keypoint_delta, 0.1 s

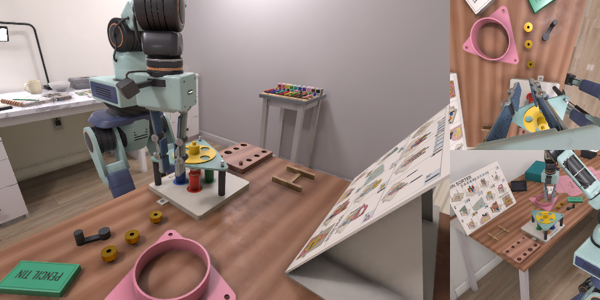R -106 235 457, -1 100 1, -95 -1 32, 24. Base. Camera 1153, 1 40 91, 100 -2 0

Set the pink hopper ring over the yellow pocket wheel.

R485523443501499496503500502 B500500500
